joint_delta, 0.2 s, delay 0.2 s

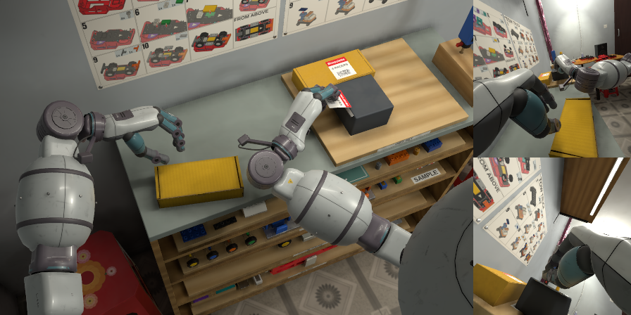R joints 54 10 -45 90 -82 -101 74, 774 -173 924, 46 -80 -37, 18 -32 93, 0, tips 20 51 152, 30 65 155, 6 67 154. L joints 65 39 -24 79 107 -84 -48, 737 227 911, -22 -47 -85, -34 86 -39, 24, tips 22 -35 154, 29 -80 155, 6 -81 154. Torso joints 444. Base. Camera 62 267 1863, 53 -16 -83, -28 -96 0

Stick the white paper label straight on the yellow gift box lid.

R505493499504495498486501t503506499i500494498m500499500 L500500500500500500500501t500500500i500500500m500501500 B500500500
